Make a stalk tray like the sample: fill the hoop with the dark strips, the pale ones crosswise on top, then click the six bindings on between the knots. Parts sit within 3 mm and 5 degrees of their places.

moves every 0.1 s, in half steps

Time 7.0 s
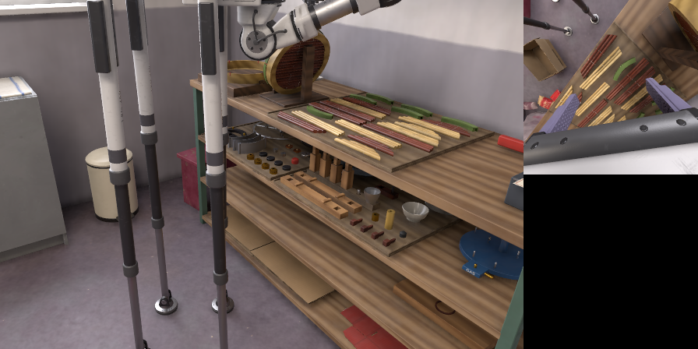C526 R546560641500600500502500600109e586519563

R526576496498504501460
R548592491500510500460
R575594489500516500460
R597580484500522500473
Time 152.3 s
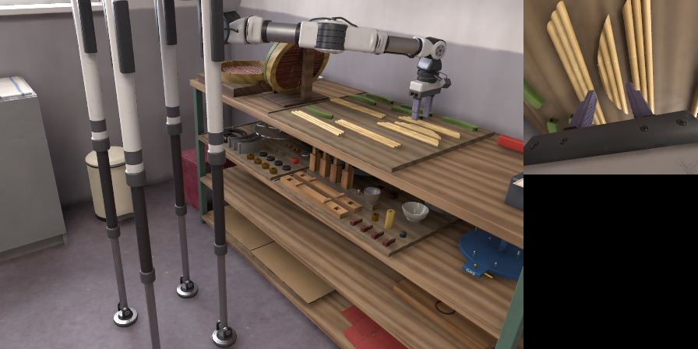C526 R642628610500600500418500443049e556556586

R506528482
R505540485
R502540495498500501500
R501532497
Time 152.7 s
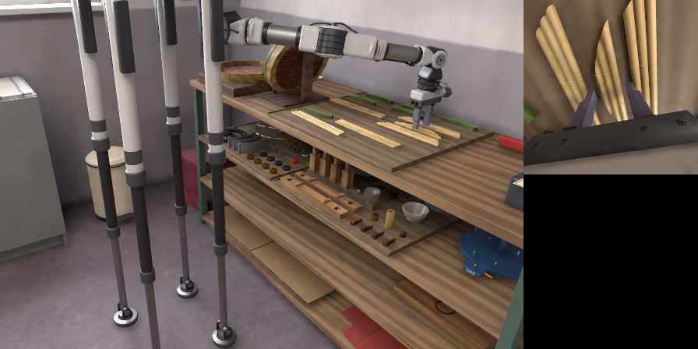C526 R643635607500600499418499443049e557560587

R500522500
R500512500
hold
hold
R500500500500500500480
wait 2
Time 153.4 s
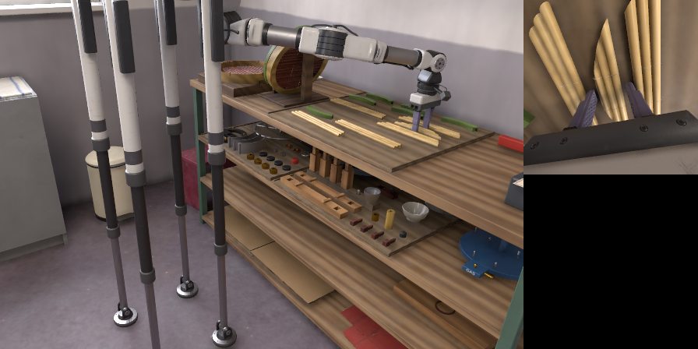C526 R643637607500600499418500443049e557562588

hold
hold
hold
hold
hold
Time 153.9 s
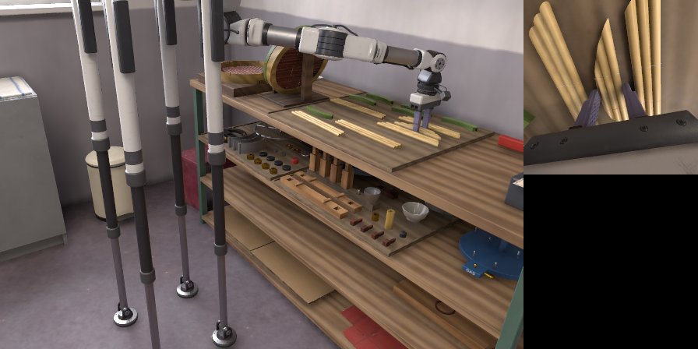C526 R643637607500600499418499443038e557562588

R500486500
R500472500
R500452500502500499500
R499440503
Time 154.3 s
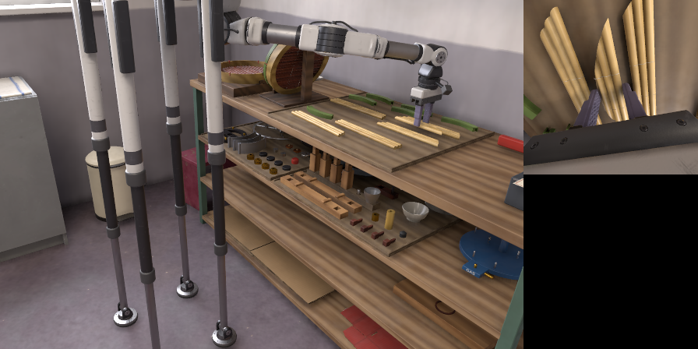C526 R643631607500600500418500443038e557559587

R494424511500496500500
R485416526500488500500
R468418559500468500500
R450430590501450502500
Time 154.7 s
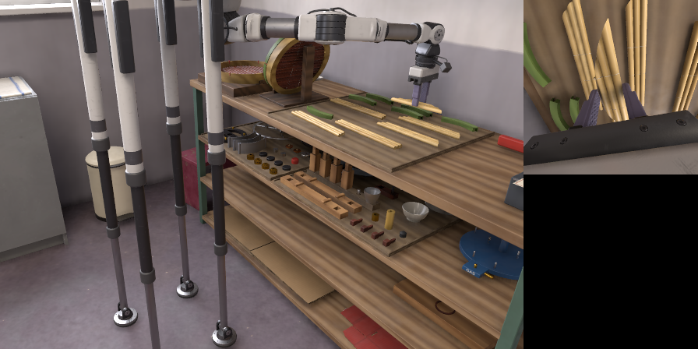C526 R639614616501600500427501431038e555550584

R438456612499438503500
R435476620501436502500
R432490625500434500500
R432496623500434500500
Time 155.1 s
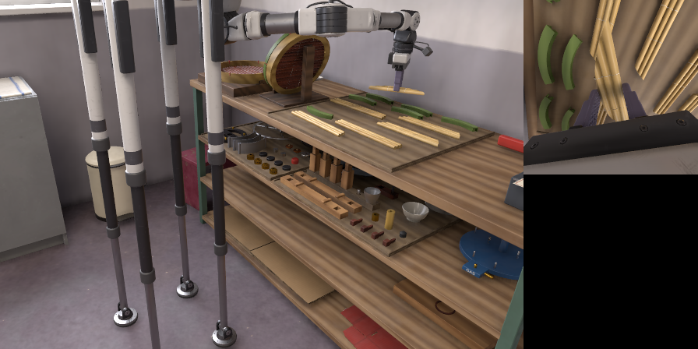C526 R626609640501600500465500406038e555545584

R432500623500434500500e516504533
R435502620501438502500
R441504609501452502500
R451504591501468502500
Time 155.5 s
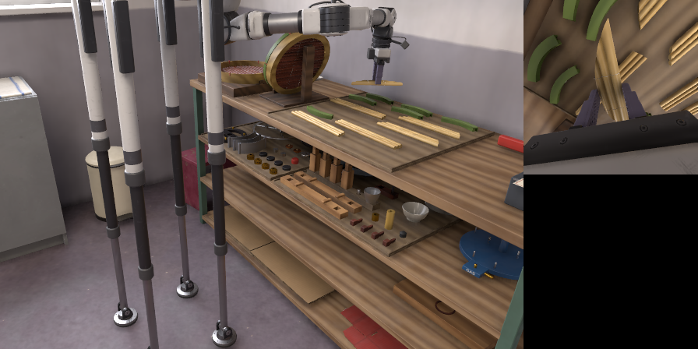C526 R614610663500600499503499400038e558545592

R466508564500484500500
R477512540
R490510517
R497504508503500501500
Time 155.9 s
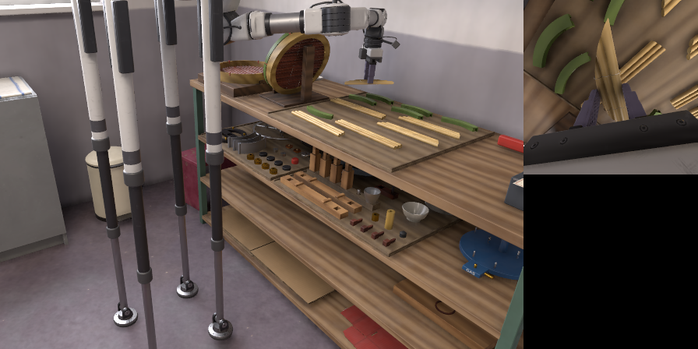C526 R610611670500600499507499400038e560545597

hold
hold
B499501500
B493506500
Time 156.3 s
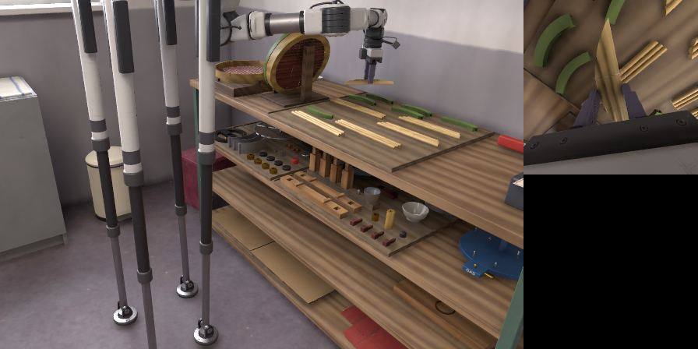C526 R609612671500600500507501400038e559546596

B482514500
B470524500
R496494500499500498500 B460531500
B455536500
